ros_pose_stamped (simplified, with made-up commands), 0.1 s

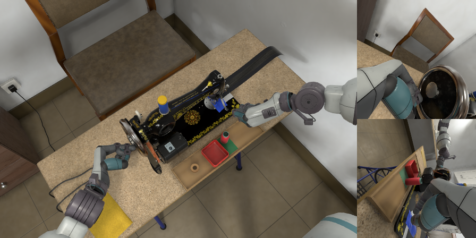R 589 -367 830, 70 1 -71, 2 100 3, 0, tips 21 46 153, 25 70 155, 9 55 92. L 695 28 859, -1 -93 -37, -95 -11 30, 0, tips 30 -54 100, 29 -45 146, 8 -54 93. Base. Camera 324 61 1800, 35 -21 -91, -59 -81 -3
right_pose: {position: {x: 0.5891, y: -0.3666, z: 0.8297}, orientation: {x: 0.014, y: 0.925, z: 0.009, w: 0.381}}
right_gripper: {position: 0.0000}
right_thumb: {thumb_x: 0.0215, thumb_y: 0.0460, thumb_z: 0.1530}
right_index: {index_x: 0.0246, index_y: 0.0698, index_z: 0.1554}
right_middle: {middle_x: 0.0086, middle_y: 0.0546, middle_z: 0.0925}
left_pose: {position: {x: 0.6947, y: 0.0284, z: 0.8588}, orientation: {x: 0.670, y: -0.488, z: 0.323, w: 0.457}}
left_gripper: {position: 0.0000}
left_thumb: {thumb_x: 0.0296, thumb_y: -0.0541, thumb_z: 0.0999}
left_index: {index_x: 0.0287, index_y: -0.0452, index_z: 0.1462}
left_middle: {middle_x: 0.0082, middle_y: -0.0544, middle_z: 0.0931}
base: {forward: 0.0000, left: 0.0000, turn_left: 0.000}

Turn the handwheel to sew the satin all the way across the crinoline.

right_pose: {position: {x: 0.5889, y: -0.3673, z: 0.8295}, orientation: {x: 0.015, y: 0.925, z: 0.010, w: 0.381}}
right_gripper: {position: 0.0003}
right_thumb: {thumb_x: 0.0214, thumb_y: 0.0459, thumb_z: 0.1530}
right_index: {index_x: 0.0246, index_y: 0.0699, index_z: 0.1554}
right_middle: {middle_x: 0.0086, middle_y: 0.0546, middle_z: 0.0926}
left_pose: {position: {x: 0.6630, y: 0.0223, z: 0.8773}, orientation: {x: 0.670, y: -0.490, z: 0.321, w: 0.455}}
left_thumb: {thumb_x: 0.0297, thumb_y: -0.0546, thumb_z: 0.0994}
left_index: {index_x: 0.0273, index_y: -0.0496, index_z: 0.1488}
left_middle: {middle_x: 0.0081, middle_y: -0.0543, middle_z: 0.0929}
base: {forward: 0.0001, left: 0.0000, turn_left: 0.000}
